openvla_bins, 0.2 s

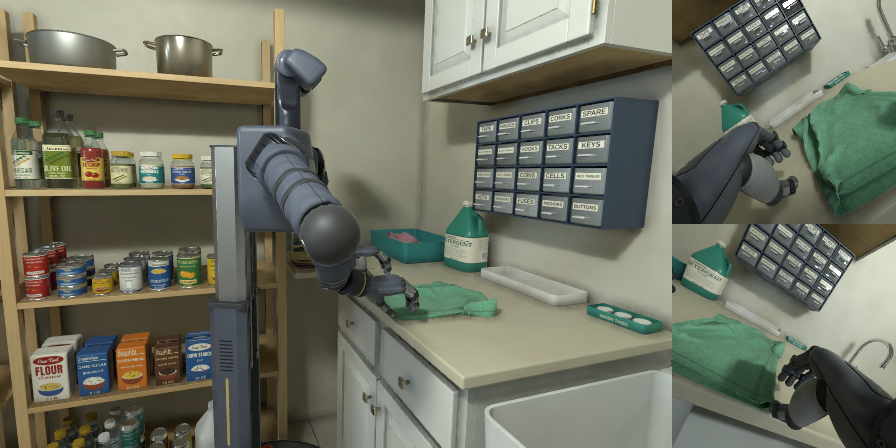R 167 216 984, 47 80 37, 84 -53 8, 29, tips 15 25 124, 21 69 125, 4 69 125, -13 69 122, -27 71 109. L 147 168 1245, 53 84 10, -84 53 -8, 28, tips 15 -25 124, 21 -68 125, 4 -69 125, -12 -69 121, -28 -71 109. Base. Camera 1286, 1 -99 -13

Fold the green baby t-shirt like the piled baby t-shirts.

131 124 118 128 128 128 77 128 128 128 128 128 128 128 128 128 128 128 128 128 128 128 142 119 132 128 128 126 75 128 128 128 128 128 128 128 128 128 128 128 128 128 128 128 128 128 128
